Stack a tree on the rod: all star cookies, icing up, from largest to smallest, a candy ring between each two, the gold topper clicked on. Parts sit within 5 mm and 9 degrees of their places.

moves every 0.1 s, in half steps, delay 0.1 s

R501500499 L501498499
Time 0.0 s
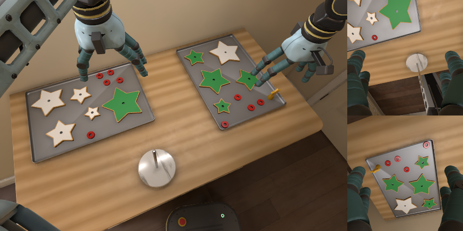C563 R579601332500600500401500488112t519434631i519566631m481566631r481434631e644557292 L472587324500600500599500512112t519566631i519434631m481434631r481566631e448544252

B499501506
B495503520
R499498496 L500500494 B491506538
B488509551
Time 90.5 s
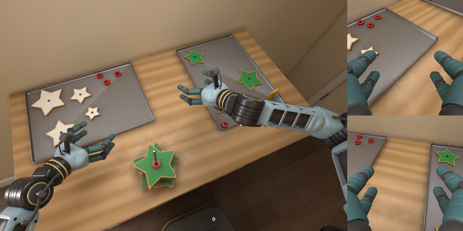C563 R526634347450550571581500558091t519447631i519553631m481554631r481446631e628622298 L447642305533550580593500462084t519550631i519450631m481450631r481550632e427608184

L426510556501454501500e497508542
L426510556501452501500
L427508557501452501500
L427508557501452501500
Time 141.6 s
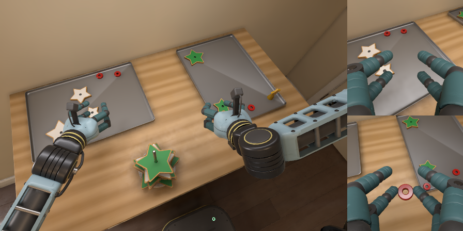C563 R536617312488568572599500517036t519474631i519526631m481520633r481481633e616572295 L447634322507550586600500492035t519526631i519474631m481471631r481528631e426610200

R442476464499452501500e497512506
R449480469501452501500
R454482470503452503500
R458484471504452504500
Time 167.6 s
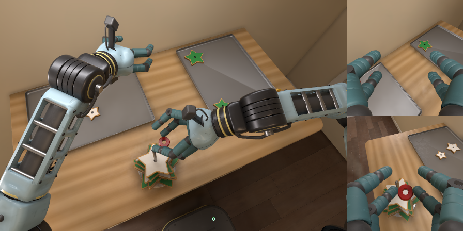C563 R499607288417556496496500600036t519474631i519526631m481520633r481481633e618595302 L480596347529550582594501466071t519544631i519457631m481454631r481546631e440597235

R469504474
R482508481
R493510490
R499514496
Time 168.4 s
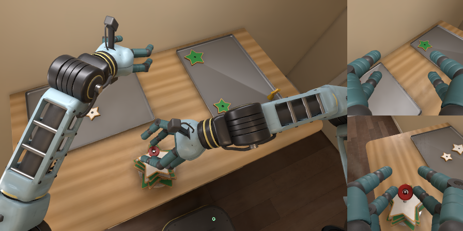C563 R493612284417556496496500600036t519474631i519526631m481520633r481481633e612594303 L480596347529550582594500466071t519544631i519457631m481454631r481546631e440597235

R503578497
R503580497
R503572497
R501554499
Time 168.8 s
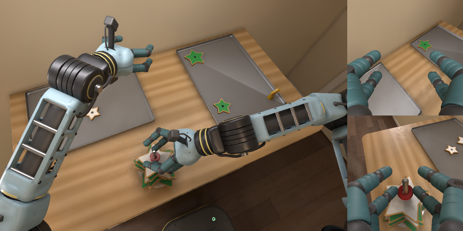C563 R493625284417556496496500600036t519474631i519526631m481520633r481481633e613600304 L480596347529550582594500466071t519544631i519457631m481454631r481546631e440597235

R501536499
hold
hold
hold
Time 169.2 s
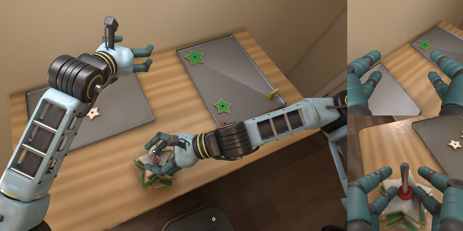C563 R493631284417556496496500600036t519474631i519526631m481520633r481481633e613604304 L480596347529550582594500466071t519544631i519457631m481454631r481546631e440597235

hold
Rm500505500r500495500
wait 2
Rm500504499r500496499
Rm500503499r500497499
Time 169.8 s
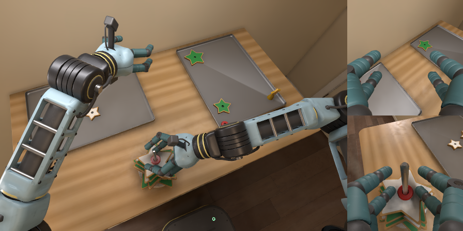C563 R493631284417556496496500600036t519474631i519526631m481524633r481476633e613604304 L480596347529550582594500466071t519544631i519457631m481454631r481546631e440597235

Rm500503499r500497499
Rr500497499
Rm500502499
hold
hold
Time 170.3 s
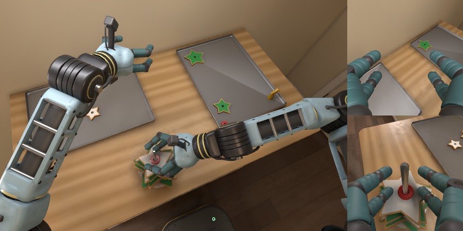C563 R493631284417556496496500600036t519474631i519526631m481528631r481472632e613604304 L480596347529550582594500466071t519544631i519457631m481454631r481546631e440597235

hold
R518486499t500488500i500512500m500510500r500490500
R540474500t500486500i500514500m500512500r500488500
R568468515500504500500
R582474535500510500500
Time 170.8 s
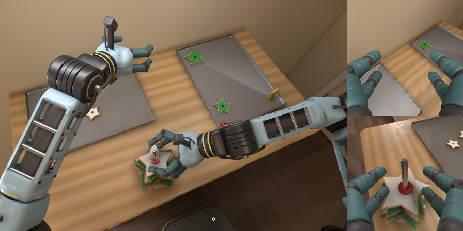C563 R497628284417556496496500600057t519463631i519536631m481537631r481464632e616603303 L480596347529550582594500466071t519544631i519457631m481454631r481546631e440597235

R573492566499522501500
R553508594499532501500e560504481
R537522612501538501500e541504485
R532526620501540501500e528508489
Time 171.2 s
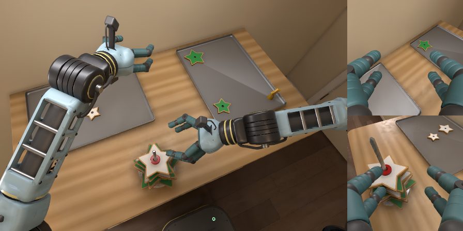C563 R509627297417555508510501600064t519460631i519540631m481540631r481460632e630603300 L480596347529550582594501466071t519544631i519457631m481454631r481546631e440597235

R530526619501540501500
R532524620501540501500
R533524619501540501500
R532524618501542501500
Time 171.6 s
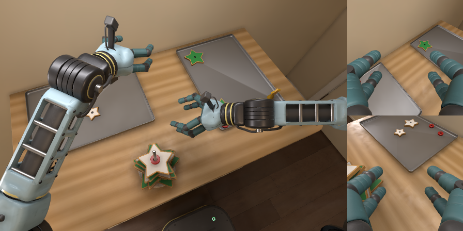C563 R514632319421554527533501594064t519460631i519540631m481540631r481460632e634605298 L480596347529550582594500466071t519544631i519457631m481454631r481546631e440597235

R530524619501542501500
R530524619503542503500
R530524619504542501500
R532526618504542501500
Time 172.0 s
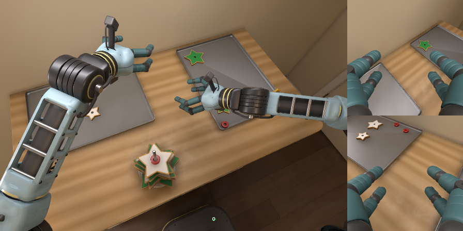C563 R520636341429553546555501583064t519460631i519540631m481540631r481460632e634608298 L480596347529550582594501466071t519544631i519457631m481454631r481546631e440597235

R530524619501540501500e469514511
R530526619501540501500e460512514
R529524618504542501500e453512515
R530526616504542501500
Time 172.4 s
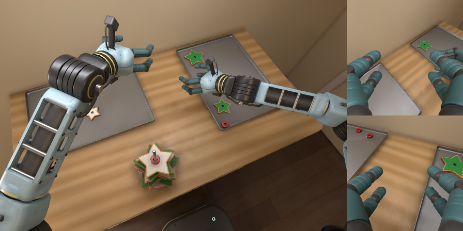C563 R525641363442553562574501568064t519460631i519540631m481540631r481460632e629610300 L480596347529550582594501466071t519544631i519457631m481454631r481546631e440597235

R530526616504542501500
R529524618503542500500
R529524618503540500500
R526522612503540500500
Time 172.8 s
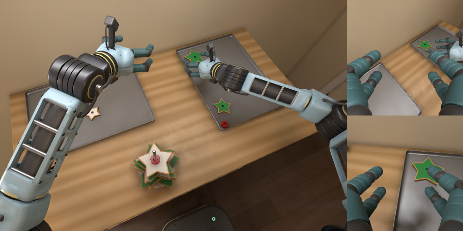C563 R530645382457551574587500550064t519460631i519540631m481540631r481460632e620613302 L480596347529550582594501466071t519544631i519457631m481454631r481546631e440597235

R523518592504534501500
R516512568504526501500
R511508537
R506502514
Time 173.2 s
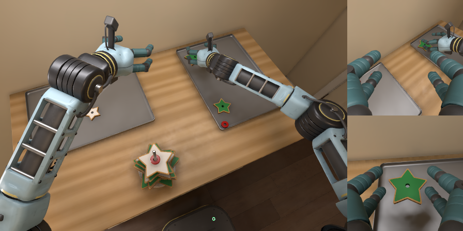C563 R535649401474550582595500530064t519460631i519540631m481540631r481460632e607615303 L480596347529550582594501466071t519544631i519457631m481454631r481546631e440597235

hold
R501498499500502500500
hold
hold
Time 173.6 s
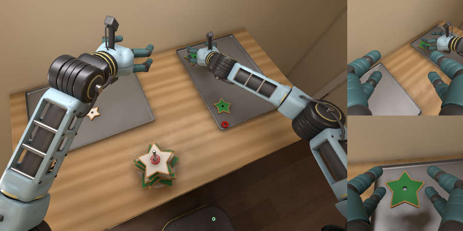C563 R535650402475550583596500528064t519460631i519540631m481540631r481460632e604615303 L480596347529550582594501466071t519544631i519457631m481454631r481546631e440597235

R499514501
R497528506
R496538507
R497536506
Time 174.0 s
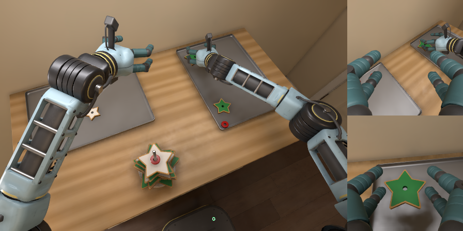C563 R535653403476550583596500528064t519460631i519540631m481540631r481460632e603616303 L480596347529550582594501466071t519544631i519457631m481454631r481546631e440597235

R499532501
R501524499
R501514496
R500506497500498500500
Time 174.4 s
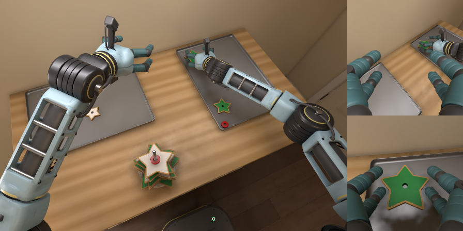C563 R534658404476550583596500528064t519460631i519540631m481540631r481460632e599618302 L480596347529550582594501466071t519544631i519457631m481454631r481546631e440597235

R500500497
hold
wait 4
R501496496
hold
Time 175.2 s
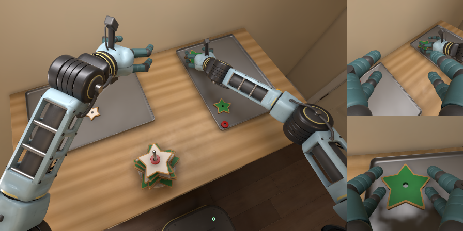C563 R534659404475550583596500529064t519460631i519540631m481540631r481460632e599619302 L480596347529550582594500466071t519544631i519457631m481454631r481546631e440597235

hold
R501498496
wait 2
Rm500486500r500514500
Rm500490501r500511501
Rm500490501r500510501
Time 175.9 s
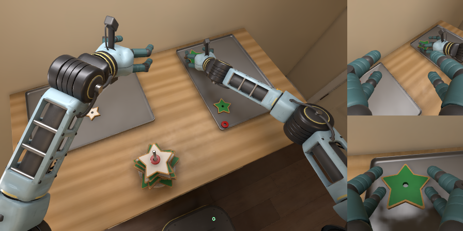C563 R534659404475550583596500529064t519460631i519540631m481538631r481462632e600619302 L480596347529550582594501466071t519544631i519457631m481454631r481546631e440597235

Rm500491501r500510501
Rm500491502
Rm500491501r500511500
Rm500489500
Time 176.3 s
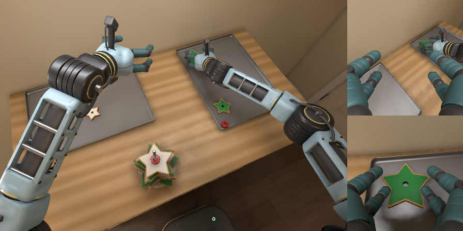C563 R534659404475550583596500529064t519460631i519540631m481534634r481468634e600619302 L480596347529550582594501466071t519544631i519457631m481454631r481546631e440597235

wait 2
R503476497
R500454494
R499432482500494500500
R495426463500488500500
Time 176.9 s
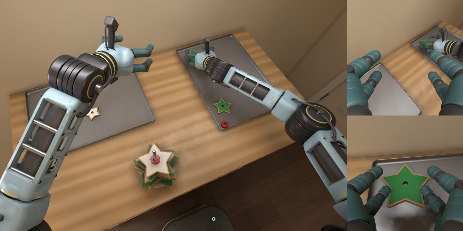C563 R534655404475550583596500529064t519460631i519540631m481533635r481468634e601617303 L480596347529550582594500466071t519544631i519457631m481454631r481546631e440597235

R489432435500478500500
R482442411500470500500
R477452394500462500500
R475454387499460501500
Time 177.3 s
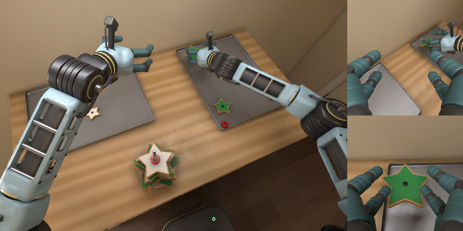C563 R532644394466550580592500539064t519460631i519540631m481533635r481468634e612613303 L480596347529550582594500466071t519544631i519457631m481454631r481546631e440597235

R474456385499458499500e562476489
R474456385499458499500e555476488
R474456385499458499500e551474486
R475456384497460500500
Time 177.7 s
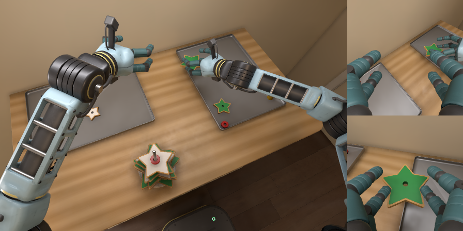C563 R527636374448550569580500560064t519460631i519540631m481533635r481468634e624610301 L480596347529550582594500466071t519544631i519457631m481454631r481546631e440597235

R474456385497460500500
R474456385497460500500
R474456385500458500500
R474454385500458500500
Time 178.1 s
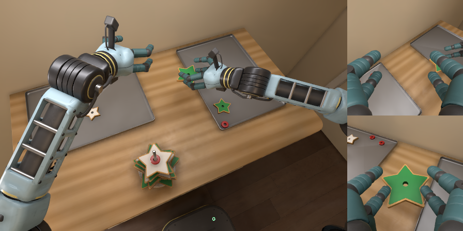C563 R523628354433551554563500578064t519460631i519540631m481533635r481468634e632606299 L480596347529550582594500466071t519544631i519457631m481454631r481546631e440597235

R473454384499458499500
R473456384499458499500
R473456384499458499500
R474456385499458501500e497482500
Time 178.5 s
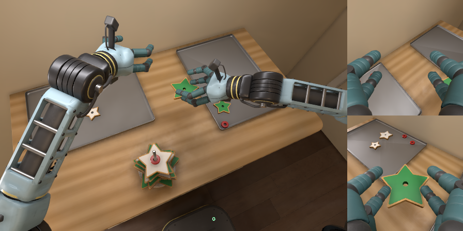C563 R518620334422552536542500591064t519460631i519540631m481533635r481468634e635603298 L480596347529550582594501466071t519544631i519457631m481454631r481546631e440597235

R474454385500458500500e491480503
R473454387500458500500e486480506
R471454385499460499500
R473456389497462500500
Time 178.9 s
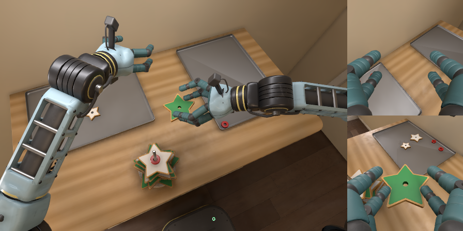C563 R513613313416552516519499598064t519460631i519540631m481533635r481468634e634599298 L480596347529550582594501466071t519544631i519457631m481454631r481546631e440597235

R478464406500466500500
R485472431500474500500
R492484458500484500500
R497492480
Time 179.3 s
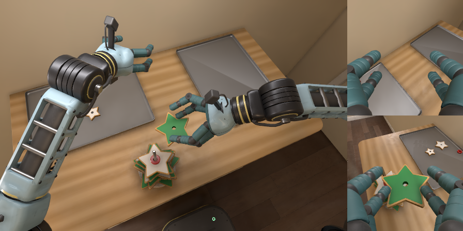C563 R509606296415552499498500600064t519460631i519540631m481533635r481468634e630597299 L480596347529550582594500466071t519544631i519457631m481454631r481546631e440597235

hold
hold
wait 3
R499500499
hold
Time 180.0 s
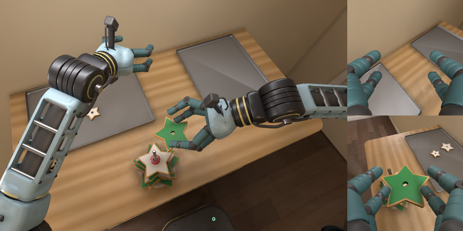C563 R509605294415552496495500600064t519460631i519540631m481533635r481468634e629597300 L480596347529550582594501466071t519544631i519457631m481454631r481546631e440597235

hold
hold
R486500483500500503500
R472500469500500506500
R456500456500500506500
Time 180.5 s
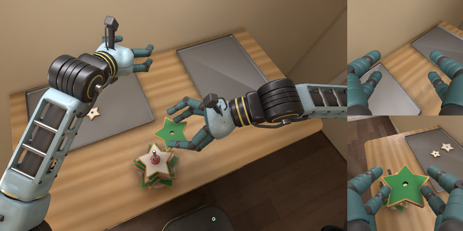C563 R508606294415552496495500600064t519460631i519540631m481533635r481468634e628597300 L480596347529550582594501466071t519544631i519457631m481454631r481546631e440597235

R452500452500500506500
R459502459500500506500
R471504467
R485508481
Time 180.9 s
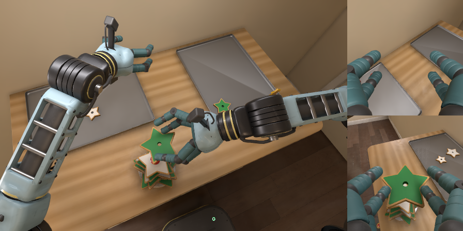C563 R500606286413549496495500600064t519460631i519540631m481533635r481468634e621596302 L480596347529550582594500466071t519544631i519457631m481454631r481546631e440597235

R493510490500500503500
R499514496
R500516497
R503524497
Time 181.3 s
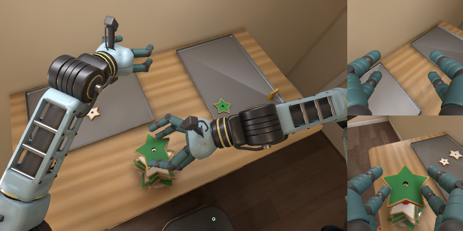C563 R497608284412548496495500600064t519460631i519540631m481533635r481468634e619596303 L480596347529550582594501466071t519544631i519457631m481454631r481546631e440597235

R503532497
R501552499e503520500
R501570499e503528500
R501576499
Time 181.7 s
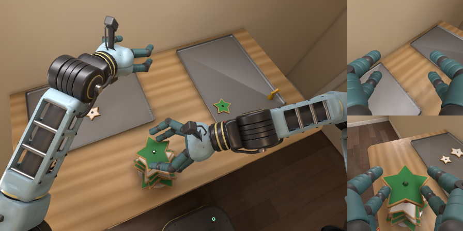C563 R497614284412548496495500600064t519460631i519540631m481533635r481468634e619599303 L480596347529550582594500466071t519544631i519457631m481454631r481546631e440597235

R503570497
R503552497
R503534497
R500518497
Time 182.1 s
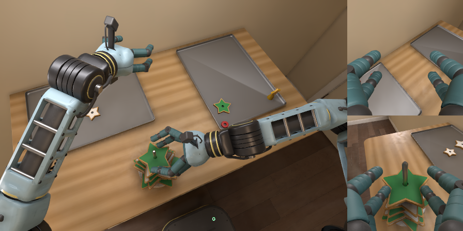C563 R497626284412548496495500600064t519460631i519540631m481533635r481468634e620605303 L480596347529550582594500466071t519544631i519457631m481454631r481546631e440597235

hold
hold
hold
hold
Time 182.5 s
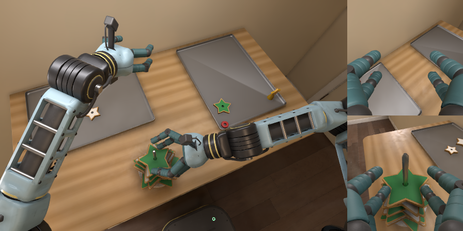C563 R497628284412548496495500600064t519460631i519540631m481533635r481468634e620607303 L480596347529550582594500466071t519544631i519457631m481454631r481546631e440597235

Rm500513500r500487500
Rm500518499r500482499
Rm500518499
Rm500508498r500492498
Rm500500498r500501498
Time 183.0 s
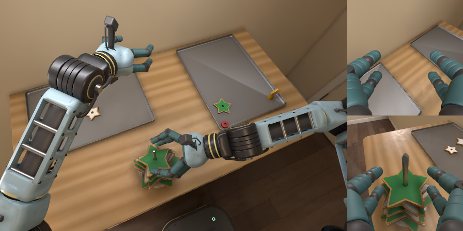C563 R497628284412548496495500600064t519460631i519540631m481547634r481454634e620607303 L480596347529550582594500466071t519544631i519457631m481454631r481546631e440597235

Rm500499499r500503499
Rm500497499r500504499
Rm500496499r500503499
hold
Rm500497499r500501499
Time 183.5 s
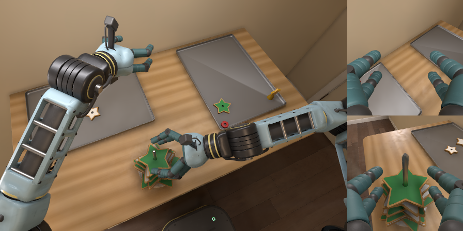C563 R497628284412548496495500600064t519460631i519540631m481546633r481456632e620607303 L480596347529550582594500466071t519544631i519457631m481454631r481546631e440597235

hold
Rm500499499
hold
R503496497
R503482497
R506468497
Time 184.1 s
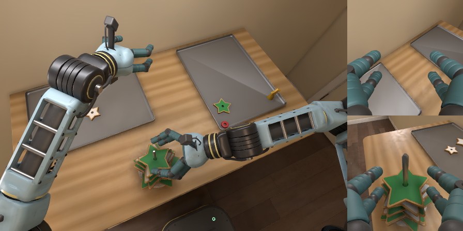C563 R497628284412548496495500600064t519460631i519540631m481543631r481457631e620606303 L480596347529550582594500466071t519544631i519457631m481454631r481546631e440597235

R524458499
R547452499
R551440500
R542432500
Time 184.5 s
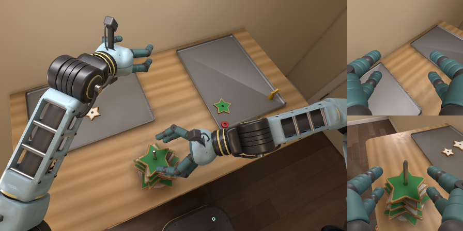C563 R502621284412548496496500600064t519460631i519540631m481543631r481457631e624603302 L480596347529550582594500466071t519544631i519457631m481454631r481546631e440597235

R524436499
R509448497e509476497
R500470497e500484500
R500486497e497492500
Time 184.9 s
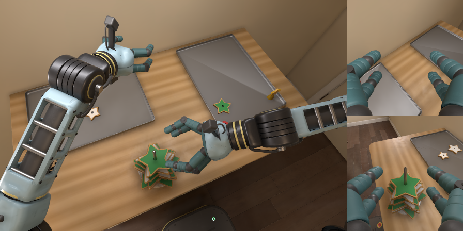C563 R506610284412548496496500600064t519460631i519540631m481543631r481457631e629598300 L480596347529550582594501466071t519544631i519457631m481454631r481546631e440597235

Re500498500
hold
hold
B500500499
B497503492
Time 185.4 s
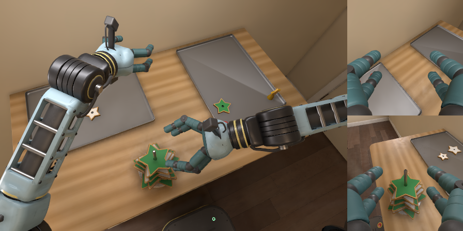C563 R506609284412548496495500600064t519460631i519540631m481543631r481457631e629597300 L480596347529550582594501466071t519544631i519457631m481454631r481546631e440597235

B492509478
B487517463
B483523450
B479527440
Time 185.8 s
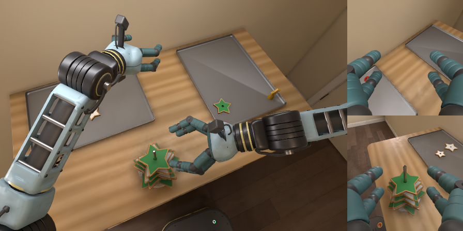C563 R510610283412548501502500600064t519460631i519540631m481543631r481457631e632597291 L487596348534550580592501460071t519544631i519457631m481454631r481546631e440597238

B477529433
B476531430
B477531430
B478529434
